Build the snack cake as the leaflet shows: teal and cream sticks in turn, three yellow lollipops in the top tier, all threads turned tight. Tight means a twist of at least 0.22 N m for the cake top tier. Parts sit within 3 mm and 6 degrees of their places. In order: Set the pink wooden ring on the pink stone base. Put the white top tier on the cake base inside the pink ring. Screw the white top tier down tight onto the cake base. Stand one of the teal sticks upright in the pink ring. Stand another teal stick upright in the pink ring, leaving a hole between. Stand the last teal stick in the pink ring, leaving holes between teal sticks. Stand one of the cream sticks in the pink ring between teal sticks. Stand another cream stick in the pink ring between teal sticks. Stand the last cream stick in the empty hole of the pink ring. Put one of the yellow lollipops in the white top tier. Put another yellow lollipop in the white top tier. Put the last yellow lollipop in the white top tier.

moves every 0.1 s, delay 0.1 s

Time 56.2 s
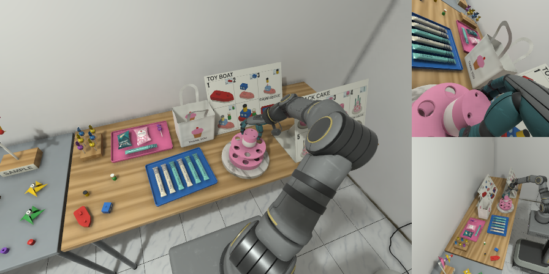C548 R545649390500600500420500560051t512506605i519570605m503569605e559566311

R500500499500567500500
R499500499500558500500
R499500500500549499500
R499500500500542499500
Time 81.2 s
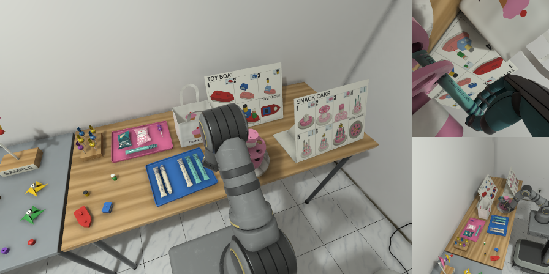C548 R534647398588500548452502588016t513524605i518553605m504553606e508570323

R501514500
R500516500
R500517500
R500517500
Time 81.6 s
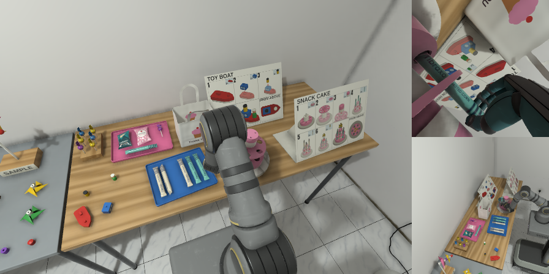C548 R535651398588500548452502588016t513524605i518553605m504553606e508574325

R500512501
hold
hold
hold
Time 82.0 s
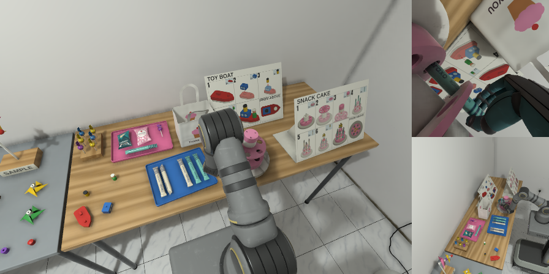C548 R535655398588500548452502588016t512524605i518552605m504553606e507577327

hold
Rt501503500i500499500m500499500
Rt501500500i500500501m500499500
Rt500499500i500501500m500501500
Rt500498500i500502500m500502500
Rt500498500m500503500
Rt500497500i500503500m500504500
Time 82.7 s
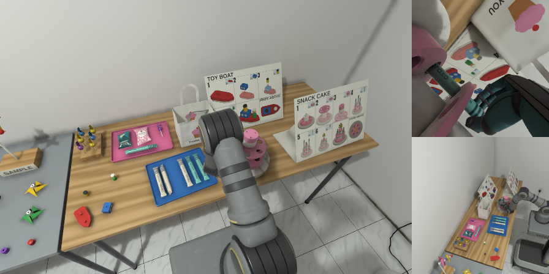C548 R534655398588500548452502588019t511522605i518554605m504554606e507577327

Rt501496500i500505500m500506500
hold
hold
Ri500502500
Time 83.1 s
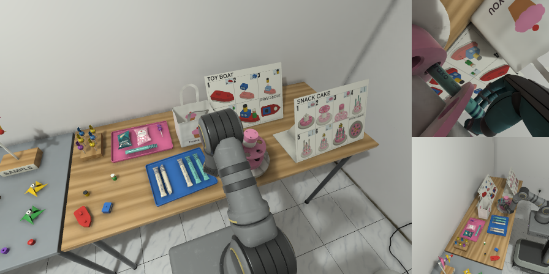C548 R534655398588500548452502588028t512519605i518559605m504560606e507577327

hold
Rt501499500
R497493498
R490481495
R483480492493497503500t500503499i500498499m500498499
R480491491483494509500t500506499i500497499m500497499
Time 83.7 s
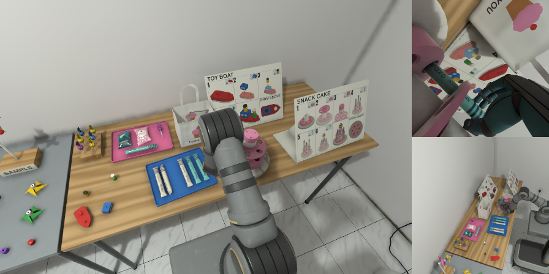C548 R533653397588500548452502588029t513518605i518560605m504560606e507576326

R478506491473490515500t500502500i500498500
R475517491468487518500t500502500m500499500
R471519491466484519500t500502500i500499500m500499500
R466517491465482518500t500501500i500499500
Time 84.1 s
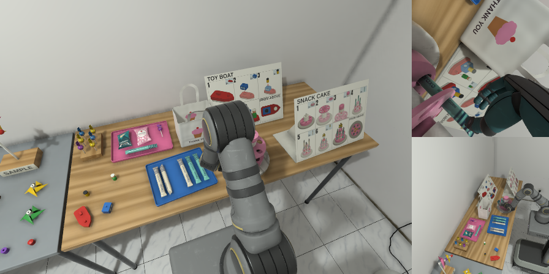C548 R526654395582523553443515581023t513522604i518558605m504558605e511565319

R463514491465480518500t500499500
R461511490465478516500
R460510490466476515500
R460509490466475513500
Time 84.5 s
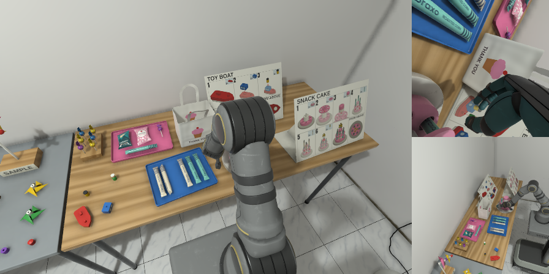C548 R514660392562558553424529558022t513522604i518557605m504557605e517558313

R461509491466474512500
R462509492467473510500
R462509493468472510500e513523527
R461510494468471510500
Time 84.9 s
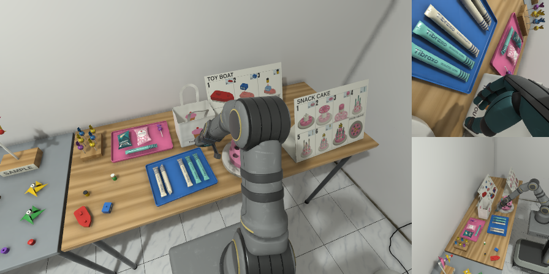C548 R500664388540582541408533522023t513521604i518557605m504557605e523559315

R460511494469470510500
R459512494469470510500
R464519494474473508500
R474532495481480506500
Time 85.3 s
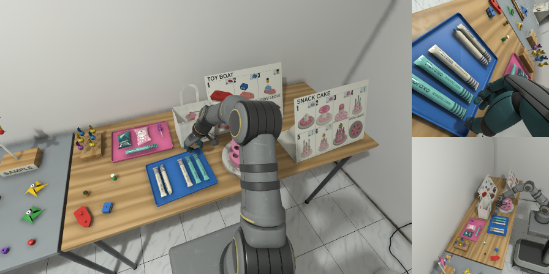C548 R487668385521596520405525481023t513521604i518557605m504557605e524570326

R485535496489488504500
R493526497
R498513499498498501500
R500504499
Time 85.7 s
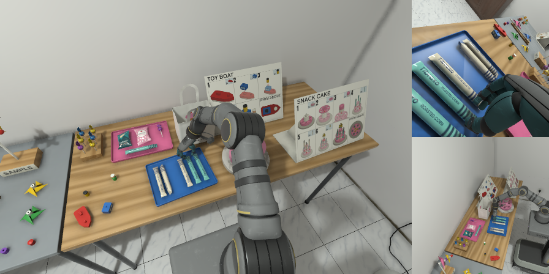C548 R480678383513599506409515461023t513521604i518557605m504557605e521584333

hold
hold
hold
R500506501
R500512501500500501500
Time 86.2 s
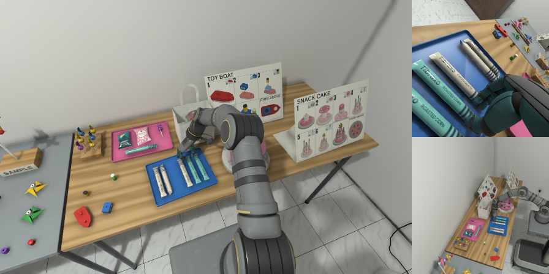C548 R480679383513599505409514460023t513521604i518557605m504557605e521585334

R501515501
R501515500
R501513500
R500512500
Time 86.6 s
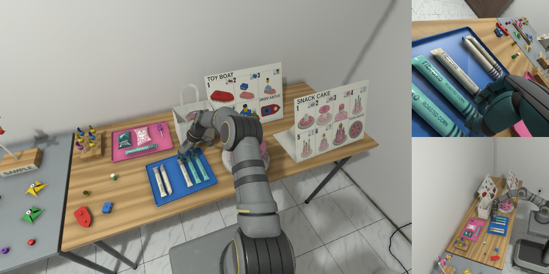C548 R480683384512599505409514460023t513521604i518557605m504557605e521588335

R500508500
hold
hold
Rt500502500i500498500m500498500
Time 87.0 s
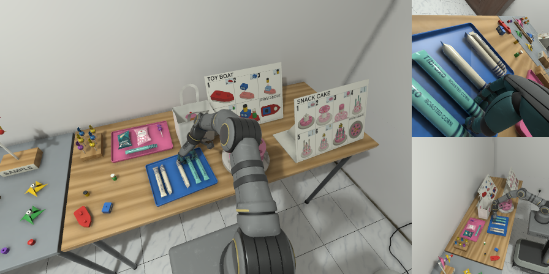C548 R480686383512599505409514460023t513521604i518557605m504557605e521590336

Rt500504500i500496500m500496500
Rt500504500i500496500m500496500
Rt500504500i500496500m500496500
Rt500499500i500499500m500500501
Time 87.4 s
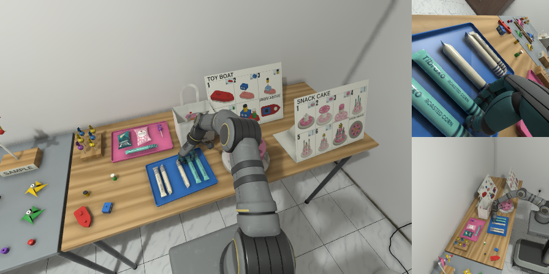C548 R480686383512599505409514460018t513524604i518554605m504554605e521590336

Rt500504499i500498499m500500499
Rm500500499
Rt500505499i500498499m500498499
hold
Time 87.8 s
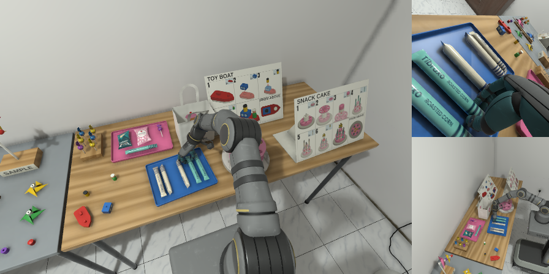C548 R480686383512599505409514460017t513524604i518553605m504554605e521590336

Ri500497500
hold
hold
hold
R501485500
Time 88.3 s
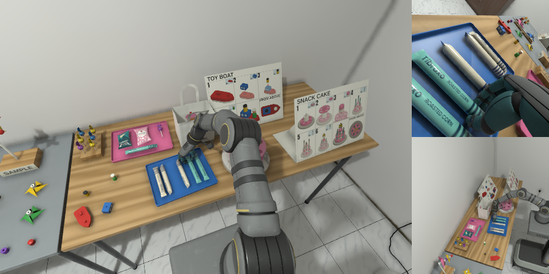C548 R480686383512599505409514460016t513524604i518553605m503554605e521590336

R501471500501500499500
R506457500506500495500
R511451500513500491500
R519448501522500485500
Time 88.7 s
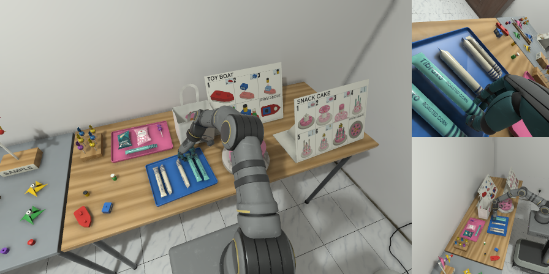C548 R480679383514599507409515461016t513524604i518553605m503554605e521585334

R526446501529500482500
R532445501535500482500
R534444501538500484500
R536443502540500488500
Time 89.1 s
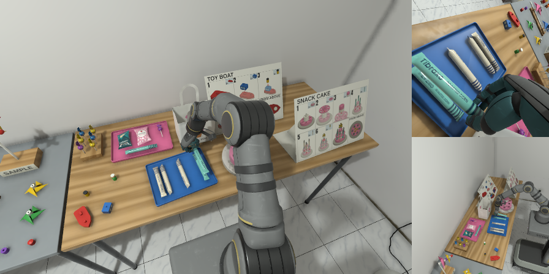C548 R488662385530589534414541469016t513524604i518553605m503554605e520564321

R538442502541499491500
R538443503540499496500
R537445503537499500500
R532453503531500502500
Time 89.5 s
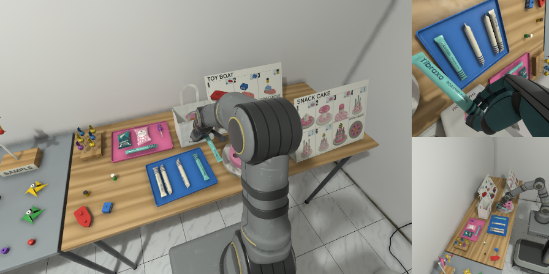C548 R500643387538562569420559492016t513524604i518553605m503554605e521550300

R527462503525500502500
R522469503520500502500
R519474503517499503500
R519473503517498504500
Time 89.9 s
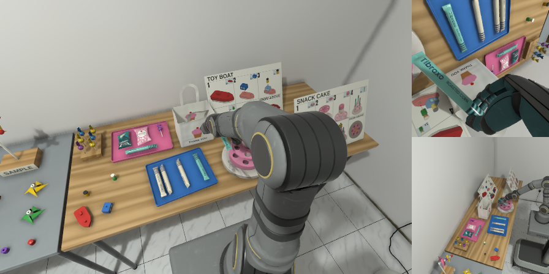C548 R509629388537539584418557510016t513524604i518553605m503554605e527545288

R525464504521498507500
R532454505526497509500
R537446506529495511500
R540445504529493512500
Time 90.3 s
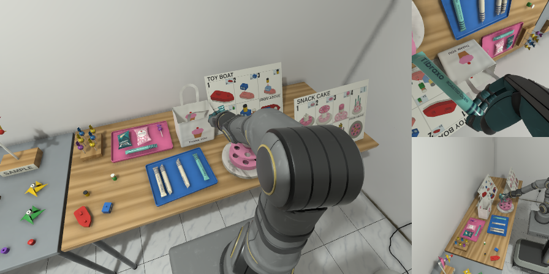C548 R516618390534521592415548520016t513524604i518553605m503554605e526544282

R545449499527492513500
R549461490523492513500
R547486476515491516500
R542513465507490519500
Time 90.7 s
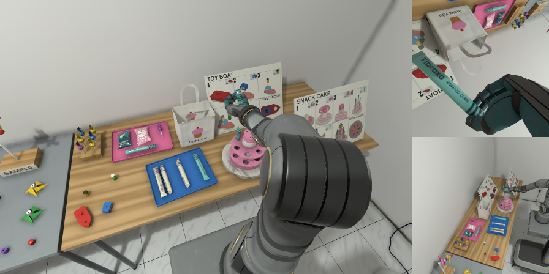C548 R529601390525497597407528525016t513524604i518553605m503554605e526544279

R534534459500490522500
R527546462497490521500e542509526
R517554474497493516500e550515531
R510558486498496509500e554521535
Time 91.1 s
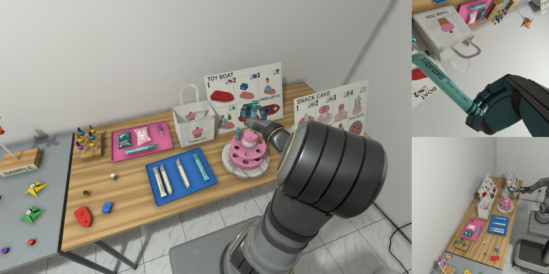C548 R541607379515497599401507515016t513524604i518553605m503554605e534545284

R504560496
R501557499
R500541500
R500523500t501505499m500499500
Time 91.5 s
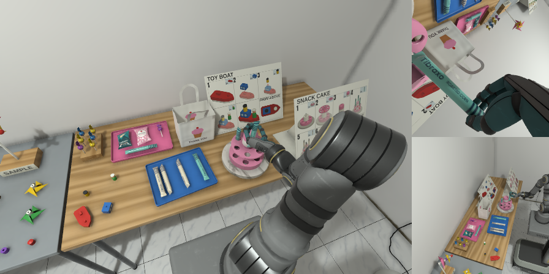C548 R543626375512499599401499512016t513524604i518553605m503554605e551552295

hold
hold
hold
hold
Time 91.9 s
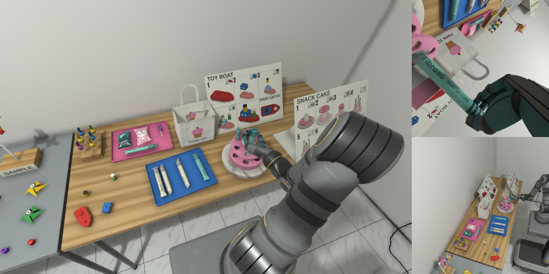C548 R543632375512500599401499512016t513525604i518553606m503554605e555556299

R499501501
R498503501499500500500
R498506501
R498507500498500499500
R499507500
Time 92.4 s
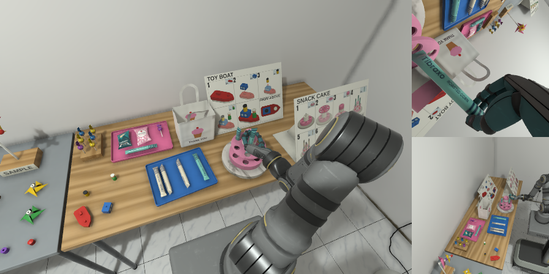C548 R542633375512500599401499512016t513525604i518553606m503554605e555556299

R499507500
R499508501
R500508501
R500508501
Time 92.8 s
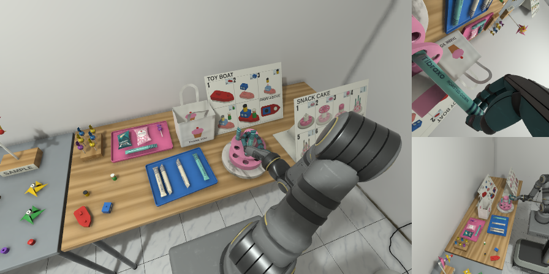C548 R542635375512501599401500512016t513525604i518553606m503554605e556557300

R500508500
R500508500
R500507500
R500507501
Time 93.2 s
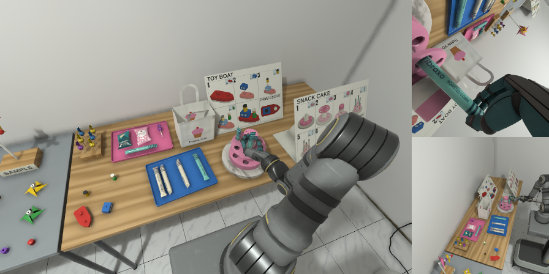C548 R542638375512502599401500512016t513525604i518553606m503554605e558559302

R500507501
R500508501
R500508500
R500508500
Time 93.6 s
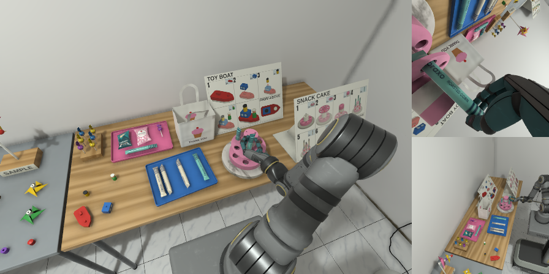C548 R542640375512501599401500512016t513525604i518553606m503554605e560561304

R500508500
R500508500
R500508500
R500507501
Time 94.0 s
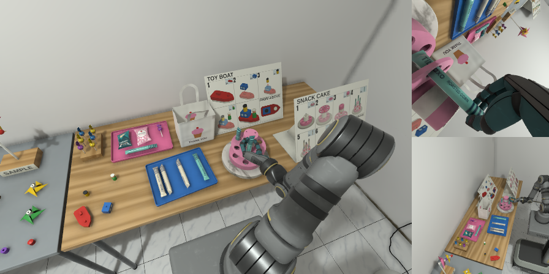C548 R542643375512501599401500512016t513525604i518553606m503554605e561563305

R500507501
R500507501
hold
R499504500
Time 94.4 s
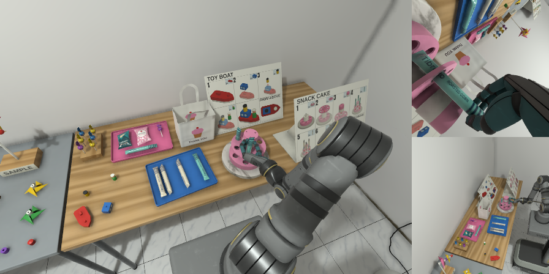C548 R542645375512501599401500512016t513525604i518553606m503554605e562565306

hold
hold
hold
R500503500
R501506500
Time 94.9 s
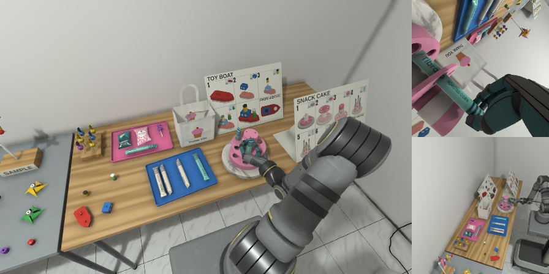C548 R542646375512502599401500512016t513525604i518553606m503554605e563566307

R501510501
R501512501
R500514501
R500515500
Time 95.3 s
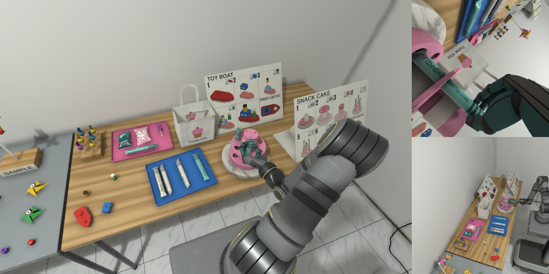C548 R543649375512501599401500512016t513525604i518553606m503554605e564568308

R500516500
R500515500
R500511500
hold
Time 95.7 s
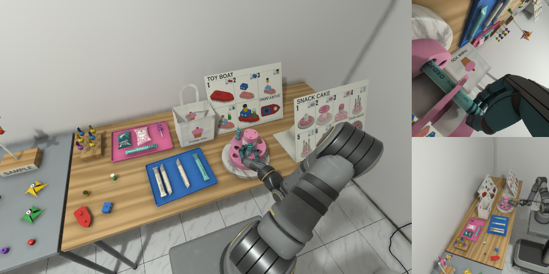C548 R543654375512501599401500512016t513525604i518553606m503554605e567573311

hold
R500501500500500500500
hold
R500501501
hold
Rt501502500i500498500m500499500
Rt500499500i500499500m500499500
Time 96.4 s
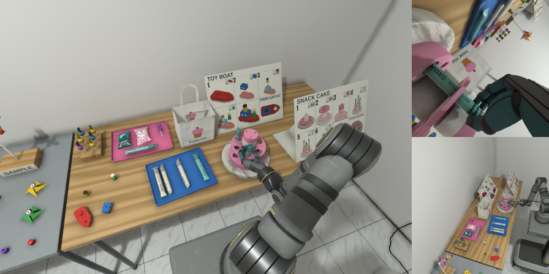C548 R543655375512501599401500512016t512525604i518553606m503554605e567574311

Ri500501500m500501500
Rt500499500i500502500m500502500
Rt500498500i500503500m500503500
Rt500497500i500503500m500504500
Rt500496500i500505500m500505500
